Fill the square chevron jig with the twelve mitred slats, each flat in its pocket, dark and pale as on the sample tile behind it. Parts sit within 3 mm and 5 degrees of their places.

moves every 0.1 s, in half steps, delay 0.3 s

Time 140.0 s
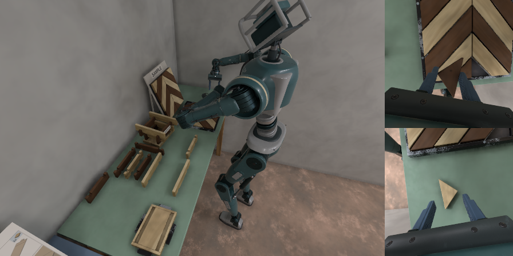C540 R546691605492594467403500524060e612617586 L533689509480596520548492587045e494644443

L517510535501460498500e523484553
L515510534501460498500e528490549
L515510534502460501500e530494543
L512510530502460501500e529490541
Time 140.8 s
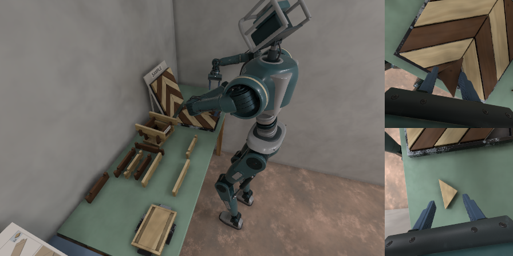C540 R546692605492594467403500524060e612617586 L539694524471596507491490599045e505639464

L507508514500464500500
L506508512500472500500
L504512511502482501500
L501512507502492501500
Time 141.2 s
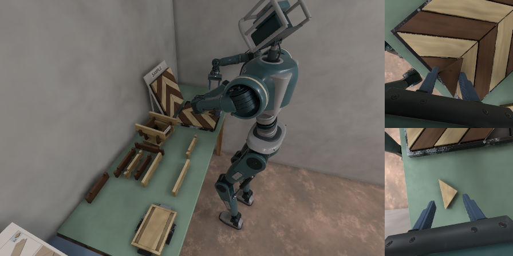C540 R546692605492594467403500524060e612617586 L541696527470596499463490593045e512641468

L500508504
hold
hold
hold
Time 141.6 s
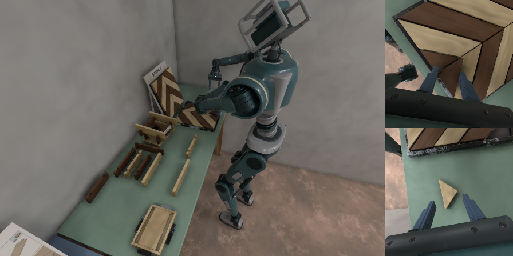C540 R546692605492594467403500524060e612617586 L541698529470595497456489589045e514642469

R497510492 L504506500
R494520484 L509512500
R493528481 L506520501
R495532482 L502522501
R496536485 L500516500
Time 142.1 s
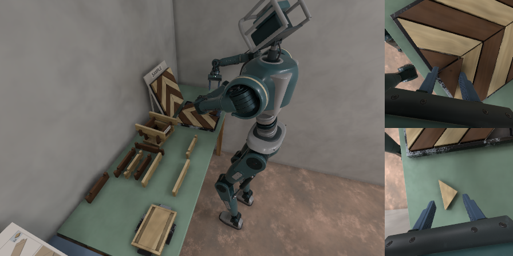C540 R546694603492594467403500524060e611618586 L542699529470595497456489589045e515643469

R495536487
R497532492 L502502496
R498526495 L503502495500498500500
R499516497 L499504497493498497500
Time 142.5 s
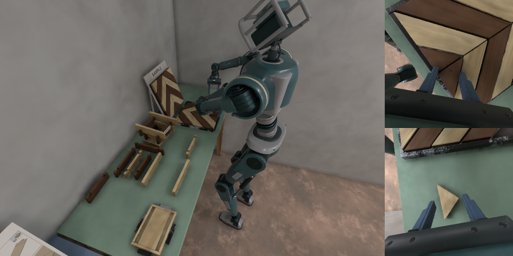C540 R545701600492594467403500524060e610621585 L542702529470595497456489589045e516644469

R501508498 L498508499486500491500
R500504500500502500500
hold
hold
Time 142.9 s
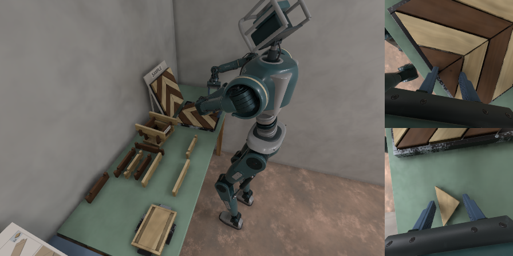C540 R545705599492594467403500524060e609623584 L542703529473596493455494589045e517644470

hold
R500498500
R499496502500500500479 L501504498497500501510
hold
L498504499
hold
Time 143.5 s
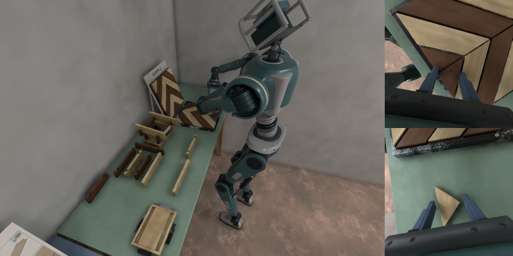C540 R545705599492594467403500525058e609623584 L542703529474596492455495589045e517643470

R500498500 L498502499
R500486500 L498490499500500500500
R500472500500500500490e508480506 L498476499
R500458500 L497464501
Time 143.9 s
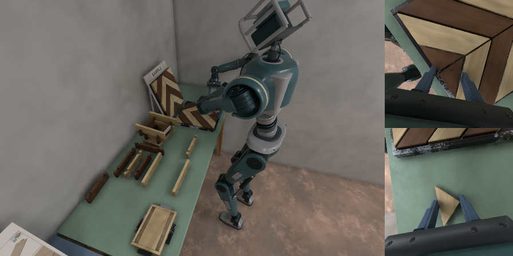C540 R544704599491594467403500525046e609623584 L543703529474596491455496589055e518643471

R502454501 L500466500
R502470501 L500478500
R500488500
hold
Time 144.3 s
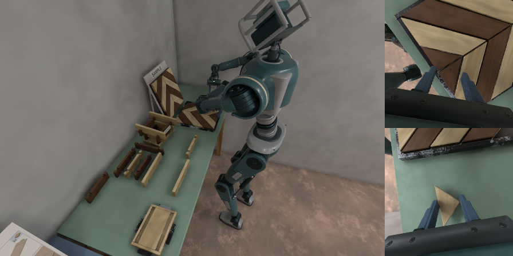C540 R544698599491594467403500525046e611618586 L542698529474596491455496589055e516641471

hold
hold
hold
R500490491500504500500 L499492497499508502500
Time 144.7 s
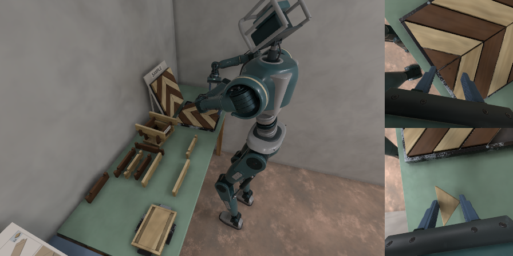C540 R544695599491594467403500525046e612618586 L542696529474596491455496589055e516641471

R496482480499512497500 L494484493498516504500
R486480469499524497500 L484474482497526507500
R474484461498534495500 L473468469496532509500e455468488
R457488455498538495500 L460464454496536509500e437454479
R440492454497538496500 L451464444496536509500e429446468
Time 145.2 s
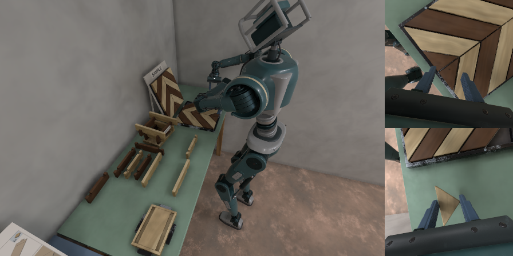C540 R543692595489594467406501534046e614616587 L541693527470595493465496594055e513639470

R420496453497538496500 L445466434496536509500e425440458
R403498456497540496500 L439466429496536509500e425444444
R394502463497538496500 L436468425496534509500
R388506469497536496500 L434472429498534510500
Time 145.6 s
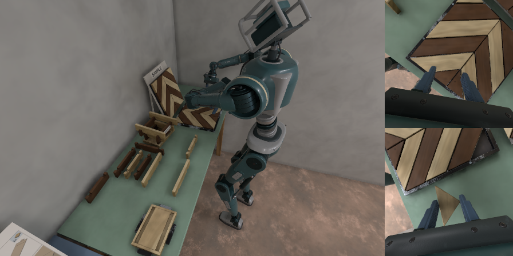C540 R531691586483594469419505559046e609616586 L531685516462593500492496600055e498628464

R386510475497538496500 L428476455499536511500
R391514482497538496500 L426480483499536511500
R412518489496534498500 L433486484499536511500
R436520496498530499500 L442492468502536510500
